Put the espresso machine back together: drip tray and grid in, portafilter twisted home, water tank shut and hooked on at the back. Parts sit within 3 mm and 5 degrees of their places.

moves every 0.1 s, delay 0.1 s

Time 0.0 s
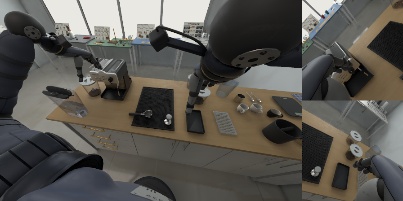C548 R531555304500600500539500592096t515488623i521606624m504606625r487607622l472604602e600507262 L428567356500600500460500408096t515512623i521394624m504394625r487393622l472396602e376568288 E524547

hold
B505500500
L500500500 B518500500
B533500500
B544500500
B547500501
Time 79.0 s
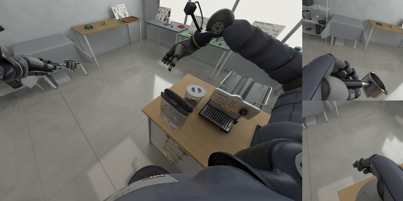C552 R519566357442577473487524596096t515488623i521606624m504606625r487607622l472604602e612550309 L399561343533566568589503454009t514463626i523434625m504443622r488425622l473423609e373585243 E485551

B497501418
R501500499 B496501417
B496501416
B497501417
B497501418
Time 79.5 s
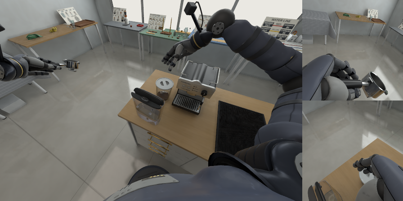C552 R519566357442577473487524596096t515488623i521606624m504606625r487607622l472604602e615550305 L399561343533566568589503454009t514463626i523434625m504443622r488425622l473423609e374585247 E485551

B497501419
B497501421
R500499499 B497501423
B497501426
B497501429
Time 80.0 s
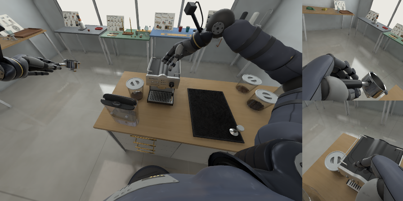C552 R519566357442577473487524596096t515488623i521606624m504606625r487607622l472604602e613550308 L399561343533566568589503454009t514463626i523434625m504443622r488425622l473423609e373585243 E485551

B497501433
B497501437
B498501441
L499499498 B499501446
R499500500 B499501451
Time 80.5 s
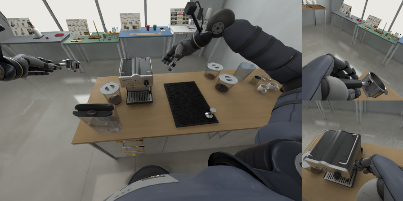C552 R519566357442577474487524596096t515488623i521606624m504606625r487607622l472604602e613550307 L399561343533566568589503454009t514463626i523434625m504443622r488425622l473423609e373585245 E485551

B498501456
B498501462
B499501469
B500501476
R498500499 L498499499 B500501481
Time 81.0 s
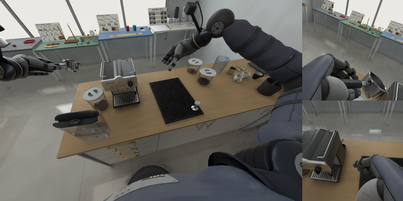C552 R519566357442577474487524596096t515488623i521606624m504606625r487607622l472604602e615550305 L399561343533566568589503454009t514463626i523434625m504443622r488425622l473423609e374585247 E485551

R498500500 B500501487
L499499498 B500501493
L500499498
R500499499
hold
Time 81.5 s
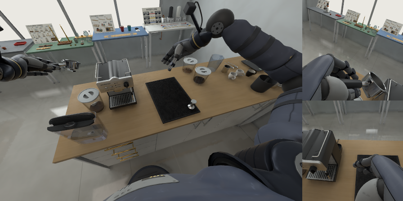C552 R518566357442577474487524596096t515488623i521606624m504606625r487607622l472604602e615550305 L399561343533565568589503454009t514463626i523434625m504443622r488425622l473423609e374585246 E485551

hold
B500500500
hold
E504500
E524501
E554502
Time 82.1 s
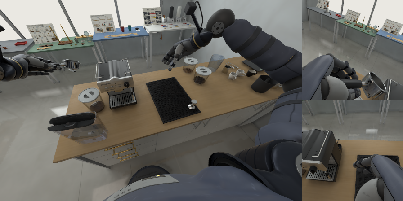C552 R520566357442577474488524596096t515488623i521606624m504606625r487607622l472604602e616550304 L400561344534565568588503453009t514463626i523434625m504443622r488425622l473423609e374585248 E486551

E583503
E597503
E589503
E562502
hold
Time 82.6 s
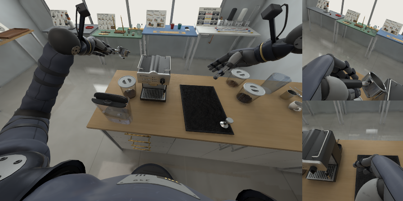C553 R571566338436577501529524593096t515488623i521606624m504606625r487607622l472604602e636550250 L457561376559565547560503420009t514463626i523434625m504443622r488425622l473423609e393584299 E510552

hold
hold
hold
hold
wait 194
R491508499501500501500t500497499i500503499m500504499r500503498l500504497
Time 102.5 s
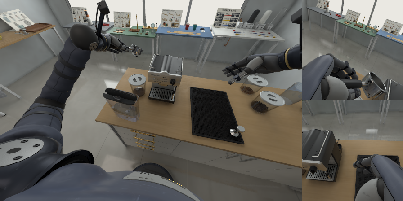C553 R578566332436577506536524590096t515488623i521606624m504606625r487607622l472604602e637550240 L467561379562565543554503416009t514463626i523434625m504443622r488425622l473423609e398584307 E514552

R480518498503500502500
R470527498504500504500
R464532498505500505500l499504498
R461535498505500505500
R460536497505500505500
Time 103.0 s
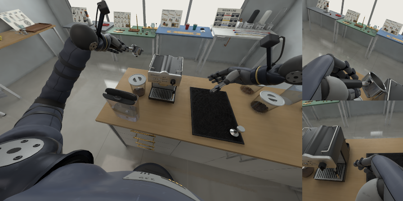C553 R566576332432573510535520591096t515485622i521609623m504610624r487610620l473606601e637554240 L467561379562565543554503416009t514463626i523434625m504443622r488425622l473423609e398584307 E514552

R460535497505500505500l500499500
R460535497505500505500
R460535497506500505500
R461535497506500505500e487530518
R461535498505500505500e485533518
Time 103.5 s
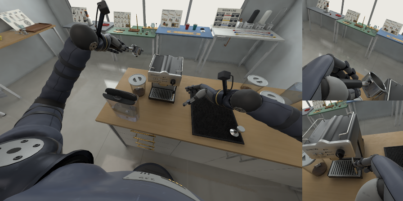C553 R542598331425564517533514593096t515485622i521609623m504610624r487610620l472607600e633567248 L467561379562566543554503416009t514463626i523434625m504443622r488425622l473423609e398584307 E514552

R461535498505500505500
R461535498505500505500
R461535497506500504500
R461534497506500504500
R461534498505500505500
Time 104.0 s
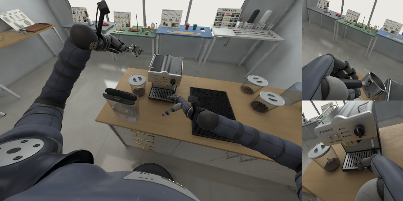C553 R520617330420555522531508595096t515485622i521609623m504610624r487610620l472607600e622589256 L467561379562566543554503416009t514463626i523434625m504443622r488425622l473423609e398584307 E514552

R462535498505500505500e466543497
R462535498505500505500e465540494
R463534498505500504500e463538490
R465532497505501504500e463535488
R473524497504501503500e470526489
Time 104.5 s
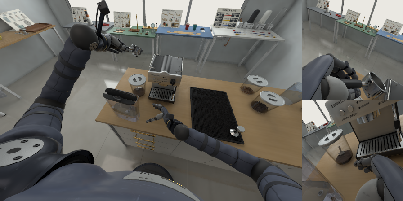C553 R498636329415546526530502595096t515485622i521609623m504610624r487610620l472607600e603612253 L468561379562566543554503416009t514463626i523434625m504443622r488425622l473423609e398584307 E514552

R483515498503500502500
R492507500
hold
hold
R501500499
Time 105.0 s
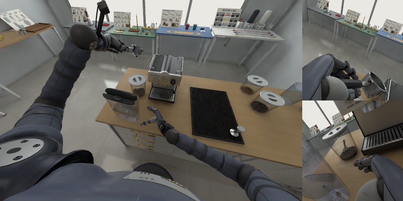C553 R491641329414542528530500595096t515485622i521609623m504610624r487610620l472607600e593620250 L468561379562565543554503416009t514463626i523434625m504443622r488425622l473423609e398584307 E514552

hold
hold
R500499499
hold
R500499499
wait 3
R491502503
R483505506
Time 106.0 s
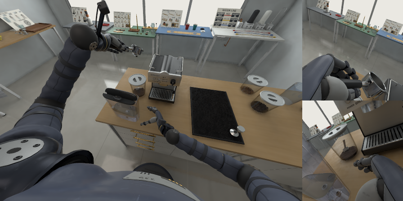C553 R492641329414542528530500595096t515485622i521609623m504610624r487610620l472607600e594620250 L468561379562565543554503416009t514463626i523434625m504443622r488425622l473423609e398584307 E514552

R479505507
R479505507
R481503506e482503509
R483501505e484502509
R485500505e485502507
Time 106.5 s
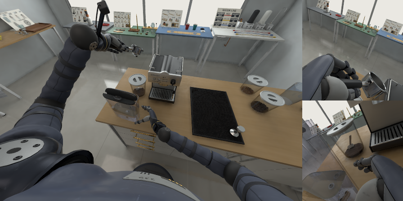C553 R481644332414542527530500595096t515485622i521609623m504610624r487610620l472607600e584623253 L468561379562565543554503416009t514463626i523434625m504443622r488425622l473423609e399584307 E514552

R485500505e486502506
R486499504e487501506
R488499503e489501505
R493499502e493500503
Re497500501
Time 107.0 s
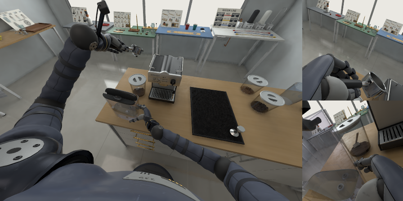C553 R474644335414542528530500595096t515485622i521609623m504610624r487610620l472607600e576624257 L468561379562565543554503416009t514463626i523434625m504443622r488425622l473423609e398584307 E514552

hold
R501500499
Rt500505502i500493502m500494501r500497502l500497503
Rt500506502r500496502
Rm500495501r500495501
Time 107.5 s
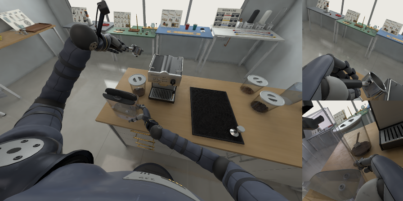C553 R472644335414542528530500595096t515485622i521607624m504608624r487609620l472606600e575624257 L468561379562565543554503416009t514463626i523434625m504443622r488425622l473423609e398584307 E514552

Rt500503501i500496500m500494500r500495500l500497502
Ri500494500r500495500
Ri500494500m500495500r500495500
Rt500506500i500494500m500494500r500495500l500497502
Ri500494500m500494500r500495500l500496502
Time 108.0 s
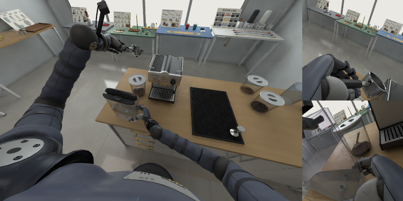C553 R472644335414542528530500595092t515491624i521596625m504599625r487601622l472602604e575624257 L467561379562565543554503416009t514463626i523434625m504443622r488425622l473423609e398584307 E514552

Rt500505500i500494500m500495500r500495500
Rt500505500i500494500m500494500r500495500l500498501
Rt500506500i500499500m500495500r500495500
Rt500506500m500495500r500495500l500499501
R500499499500500501500t500505500m500495500r500495500l500498501
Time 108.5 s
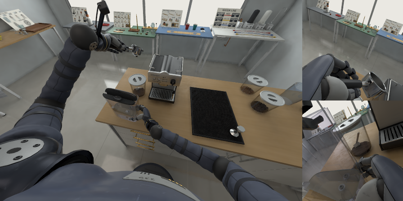C553 R473644335414543528531500595075t515500624i521590625m504590625r487593621l472598606e575624257 L467561379562565543554503416009t514463626i523434625m504443622r488425622l473423609e398584307 E514552

Rt500505500m499500500r500495500l500496502
Ri500496500m500499500r500494500l500493503
Rt501514500i500491501m500496500l500490502
Rt501524499i500486501m500492500r500497500
Rt502528498i500485500m500492499r500497500
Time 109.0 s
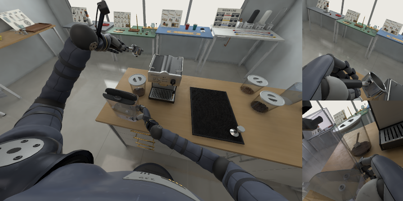C553 R473644335414542528531500595070t515504624i521590625m504589625r487587621l472589609e575624257 L468561379562565543554503416009t514463626i523434625m504443622r488425622l473423609e398584307 E514552

Ri500484499m500492499r500496500l500499500
hold
R499500500t502527497
R495500502500498500500
R490500506500496500500
R487500508500495500500
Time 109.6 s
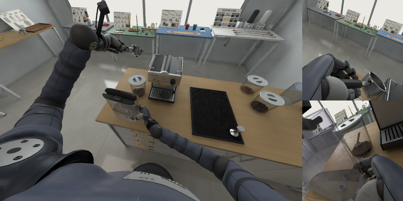C553 R471644336413542526529500596068t515505624i521589625m504588625r487586622l473585609e575624258 L467561379562565543554503416009t514463626i523434625m504443622r488425622l473423609e398584307 E514552

R487500509500495500500
R487500508500495500500
R488500508500495500500
R488500507499495500500
R488500508499495500500e495488518
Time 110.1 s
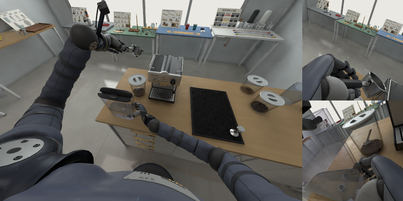C553 R465644340411542518519500598068t515505624i521588625m504588625r487586622l473585609e571621265 L467561379562566543554503416009t514463626i523434625m504443622r488425622l473423609e398584307 E514552

R488500508500495500500e495488518
R488500508500495500500e493490516
R488500508500495500500
R488500507500495500500
R488500507500495500500
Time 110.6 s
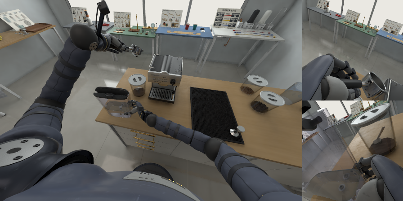C553 R459644344409541509510500599068t515505624i521588625m504588625r487586622l473585609e568615273 L467561379562566543554503416009t514463626i523434625m504443622r488425622l473423609e398584307 E514552

R489500507500495500500
R493500504
hold
hold
Rt501521499i500489500m501494500r500497500
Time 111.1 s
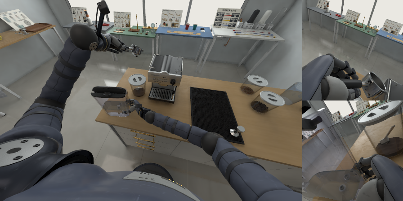C553 R456644346409541504505500600068t515505624i521588625m504588625r487586622l473585609e565612278 L467561379562565543554503416009t514463626i523434625m504443622r488425622l473423609e398584307 E514552

Rt500507500i500496500m500498500r500499500
Rt500499500i500501500m500501500r500501500l500501500
Rt500498500i500502500m500502500r500502500l500502500
Rt500497500i500503500m500503500r500504500l500503500
Rt500496500i500504500m500504500r500505500l500505500
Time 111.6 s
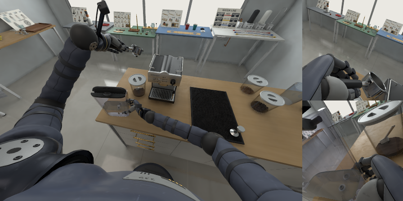C553 R456644346409541504505500600073t515503624i521591625m504590625r487588622l473587609e565612278 L467561379562565543554503416009t514463626i523434625m504443622r488425622l473423609e398584307 E514552

Rt500489500i500511500m500511500r500511500l500513495
Rt500488499m500513500r500515500l500514494
Rt500492499i500505500
Ri500503500
hold
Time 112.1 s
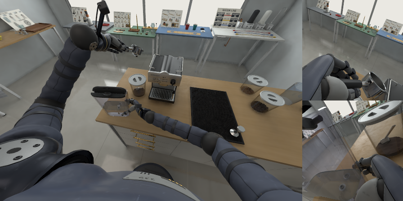C553 R456644346409541504505500600096t515490624i521602625m504604625r487605622l472602603e565612278 L468561379562565543554503416009t514463626i523434625m504443622r488425622l473423609e398584307 E514552

hold
R502499500
R510498499
R520497498
R527496498
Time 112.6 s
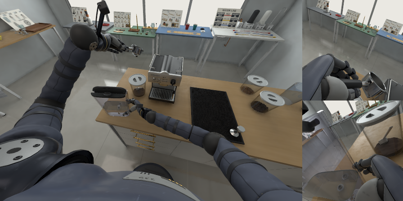C553 R459644346409541504505500600096t515489623i521602625m504604625r487605622l472603603e567611278 L468561379562565543554503416009t514463626i523434625m504443622r488425622l473423609e399584307 E514552

R529496498
R529496497
R530495496500500499500
R534492492500500497500e536483500
R539489487499500495500e541477500
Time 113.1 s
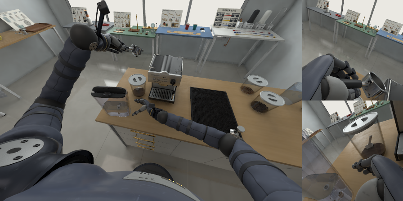C553 R475641345410543505505500600096t515489623i521602625m504604625r487605622l472603603e582609276 L468561379562565543554503416009t514463626i523434625m504443622r488425622l473423609e398584307 E514552

R542487483499499493500e544472497
R544485479499499491500e544467496
R544483478500499490500e544464494
R544483478500499490500e541462491
R545483482499499491500e538460488
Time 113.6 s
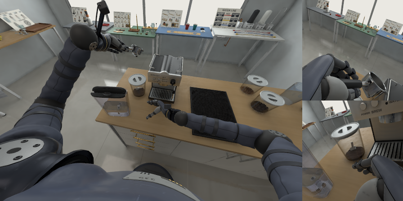C553 R499634335417556504505500600096t515489623i521602625m504604625r487605622l472603603e605593274 L467561379562565543554503416009t514463626i523434625m504443622r488425622l473423609e398584307 E514552

R547484487499499493500e535458486
R548485492499498495500
R549485499500497496500
R550486507500496498500
R549487512499496500500
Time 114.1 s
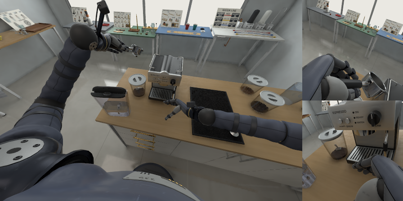C553 R525626331424565502502500600096t515489623i521602625m504604625r487605622l472603603e624572265 L467561379562565543554503416009t514463626i523434625m504443622r488425622l473423609e398584307 E514552

R548487517499496501500
R547488520500496502500
R547488521500496502500
R547489520500496502500e495468505
R547488520500496503500e496483504
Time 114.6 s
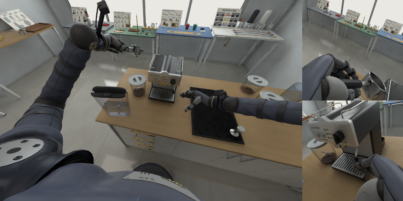C553 R549620339422562496496500600096t515489623i521602625m504604625r487605622l472603603e627547264 L468561379562565543554503416009t514463626i523434625m504443622r488425622l473423609e398584307 E514552

R547489520500496503500e498494502
R545489519500496502500e501505499
R542491517499497502500e501512501
R533492513499498502500e501514501
R521495509500498501500e500511501
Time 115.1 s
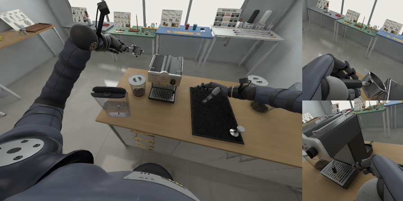C553 R576613351419558490488500599096t515489623i521602625m504604625r487605622l472603603e627545264 L467561379562565543554503416009t514463626i523434625m504443622r488425622l473423609e398584307 E514552

R510498504
hold
hold
hold
L509500491502500498500
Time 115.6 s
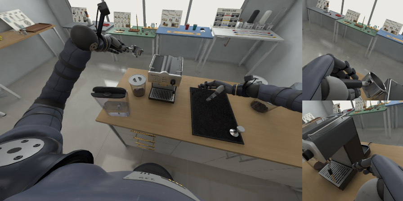C553 R580613353419558489487500599096t515489623i521602625m504604625r487605622l472603603e627549265 L468561379562565543554503416009t514463626i523434625m504443622r488425622l473423609e398585307 E514552

L518502482503500497500
L526503474504500496500
L532504469504500494500
L534505467505500493500
L534505467505501494500
